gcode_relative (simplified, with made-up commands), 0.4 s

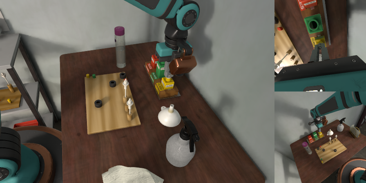R 682 -66 92, 0 0 -100, 95 -30 0, 9. Camera 291 -460 522, 39 60 -70, 85 -52 2

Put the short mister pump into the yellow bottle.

G91 G1 X-0.2 Y0.0 Z-0.3 A-0.1 B-0.3 C0.0 S49.5
